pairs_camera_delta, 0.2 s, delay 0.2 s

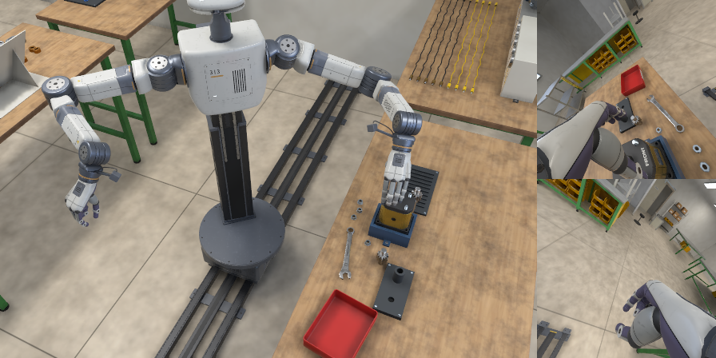R -560 126 1492, 3 68 73, -57 61 -55, 12, tips 15 28 124, 15 66 125, 6 43 74, -10 40 66, -22 39 60. L 385 32 1531, 3 69 73, 30 -70 65, 96, tips 15 10 124, 21 -103 125, 4 -104 125, -12 -104 122, -28 -102 103. Base. Camera 1372, -3 -69 -73

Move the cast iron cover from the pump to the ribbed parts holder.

R: position x=+0 y=+0 z=+0 thumb thumb_x=+0 thumb_y=+0 thumb_z=+0 index index_x=+0 index_y=-1 index_z=+0 middle middle_x=+0 middle_y=+0 middle_z=+0 ring ring_x=+0 ring_y=+0 ring_z=-1 little little_x=+0 little_y=+0 little_z=+0 | L: position x=+43 y=+6 z=+14 rotation rx=+0.2 ry=+4.8 rz=+5.0 thumb thumb_x=+0 thumb_y=+1 thumb_z=+0 index index_x=+0 index_y=-1 index_z=-1 middle middle_x=+0 middle_y=+0 middle_z=+0 ring ring_x=+0 ring_y=-1 ring_z=+0 | base forward=+0 left=+0 turn_left=+0.0
